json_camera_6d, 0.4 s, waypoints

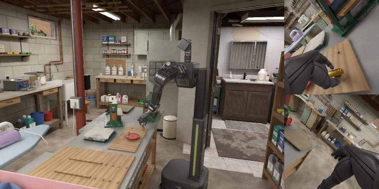R 210 -237 2544, -20 97 15, -97 -22 12, 80, tips 13 -7 104, 17 86 105, 3 85 105, -11 86 102, -23 85 87. L 9 261 1726, -2 98 20, 99 -1 15, 15, tips 12 -19 105, 13 -59 105, 5 -36 62, -8 -34 55, -18 -33 50. Base. Camera 667, 2 -98 -20
{"right": {"position": [0.210, -0.237, 2.544], "rotation": [-0.153, 0.122, -0.981, -0.968, -0.219, 0.124], "gripper": 0.080, "thumb": [0.013, -0.007, 0.104], "index": [0.017, 0.086, 0.105], "middle": [0.003, 0.085, 0.105], "ring": [-0.011, 0.086, 0.102], "little": [-0.023, 0.085, 0.087]}, "left": {"position": [0.009, 0.261, 1.726], "rotation": [-0.146, -0.202, 0.968, 0.989, -0.009, 0.148], "gripper": 0.015, "thumb": [0.012, -0.019, 0.105], "index": [0.013, -0.059, 0.105], "middle": [0.005, -0.036, 0.062], "ring": [-0.008, -0.034, 0.055], "little": [-0.018, -0.033, 0.050]}, "base": [0.000, 0.000, 0.000]}

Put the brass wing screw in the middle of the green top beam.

{"right": {"position": [0.211, -0.237, 2.545], "rotation": [-0.154, 0.125, -0.980, -0.969, -0.212, 0.125], "gripper": 0.081, "thumb": [0.013, -0.008, 0.104], "index": [0.017, 0.086, 0.105], "middle": [0.003, 0.086, 0.105], "ring": [-0.011, 0.087, 0.102], "little": [-0.023, 0.084, 0.088]}, "left": {"position": [0.009, 0.261, 1.726], "rotation": [-0.147, -0.202, 0.968, 0.989, -0.009, 0.148], "gripper": 0.008, "thumb": [0.012, -0.026, 0.105], "index": [0.012, -0.055, 0.105], "middle": [0.005, -0.036, 0.062], "ring": [-0.008, -0.034, 0.055], "little": [-0.018, -0.033, 0.049]}, "base": [0.000, 0.000, 0.000]}
